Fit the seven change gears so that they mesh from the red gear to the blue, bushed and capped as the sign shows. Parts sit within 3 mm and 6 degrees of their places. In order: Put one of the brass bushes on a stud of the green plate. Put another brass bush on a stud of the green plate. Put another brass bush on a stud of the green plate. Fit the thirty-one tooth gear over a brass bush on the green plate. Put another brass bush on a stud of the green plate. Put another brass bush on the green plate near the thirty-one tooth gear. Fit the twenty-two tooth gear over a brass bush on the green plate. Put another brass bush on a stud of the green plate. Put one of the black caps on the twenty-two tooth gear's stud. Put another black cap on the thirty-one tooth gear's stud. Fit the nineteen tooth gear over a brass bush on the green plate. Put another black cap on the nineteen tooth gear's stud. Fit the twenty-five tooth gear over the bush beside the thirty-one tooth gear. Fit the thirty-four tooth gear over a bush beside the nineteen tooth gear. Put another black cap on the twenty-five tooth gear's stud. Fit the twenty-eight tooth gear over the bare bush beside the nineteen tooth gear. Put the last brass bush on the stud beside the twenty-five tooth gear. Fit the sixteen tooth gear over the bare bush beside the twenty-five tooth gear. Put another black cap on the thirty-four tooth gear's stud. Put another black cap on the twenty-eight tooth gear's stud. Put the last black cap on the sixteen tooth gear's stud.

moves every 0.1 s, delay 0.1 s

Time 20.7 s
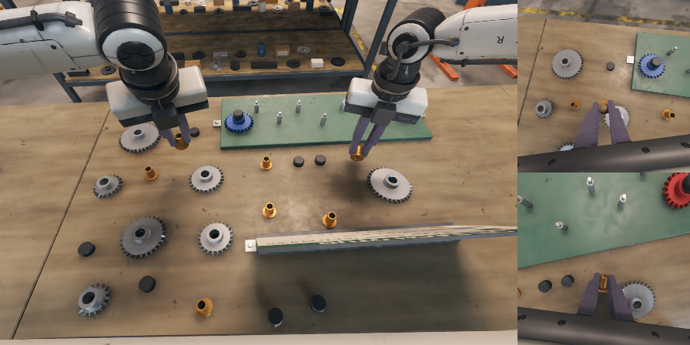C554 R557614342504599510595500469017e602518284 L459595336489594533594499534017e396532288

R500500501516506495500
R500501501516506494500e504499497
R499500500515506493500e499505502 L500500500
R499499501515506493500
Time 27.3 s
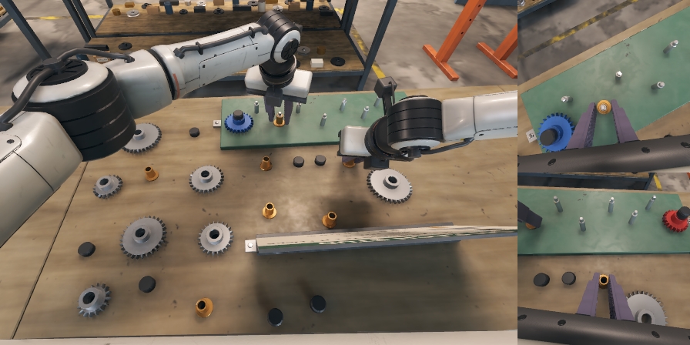C554 R554618341506586550599500489017e611525279 L513615372510594533596500471030e452545298

hold
R500498500 L500498500
R501488501 L500488499e498490502
R502477503 L499478498501500500512
R505468510 L497477489503500499500
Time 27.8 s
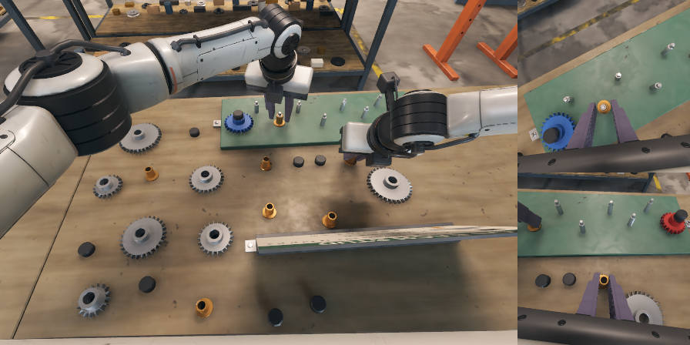C554 R555613342505586550599500489017e612523278 L513610372510594534596500471030e451542299

R509464517 L494480480506500498500
R514469524 L491487472508500498500
R518478529 L490496466509499497500
R520487535 L490500462511500497500
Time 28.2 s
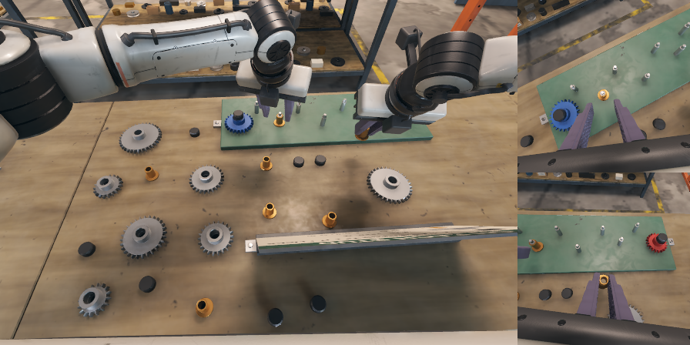C554 R560601350505587550599500489017e614519275 L510604362513589543596500471042e437539300

R522495540 L489501459512500497500
R524499542 L489505460511500497500
R525500542 L490513465509500497500
R525500542e487504513 L493518475506500498500
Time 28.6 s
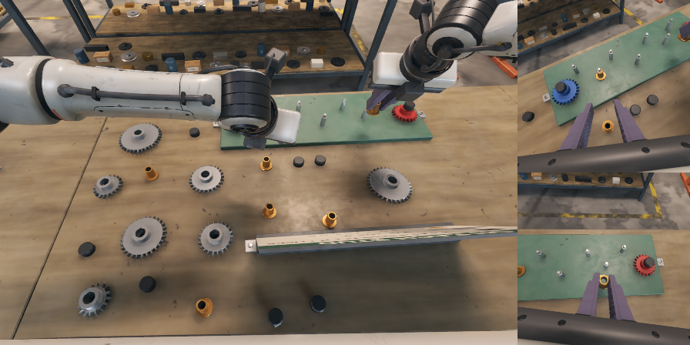C554 R570598367505587549599500489017e612520277 L505605345517579558596500471042e421540298

R524501542 L497518487503500499500e497511498
R522501539 L499513495e502504500
R520502534 L500506499500500500500
R514506524 L501501500
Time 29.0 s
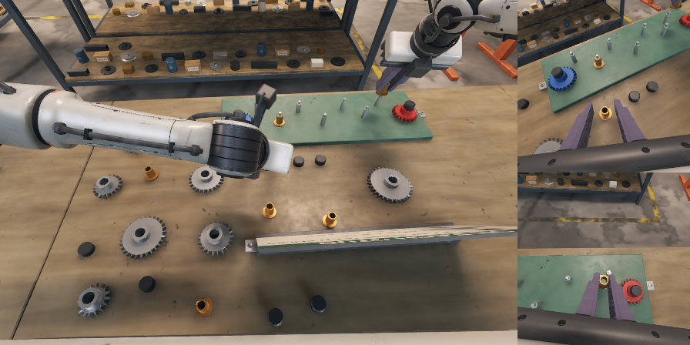C554 R581598387505587549599501489017e604524285 L504611339519576562596500471042e418544297

R507511512
R502510504
R500505501
hold
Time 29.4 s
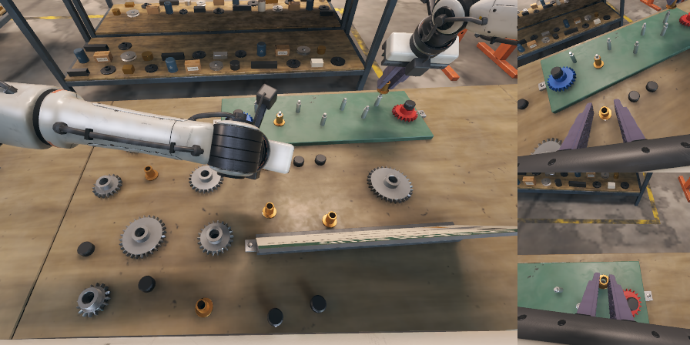C554 R583602390505586550599500489017e602527287 L504611339519576562596500471042e418544297

hold
R500506500 L500504500
R500512500 L499507500
R500515500 L499509500
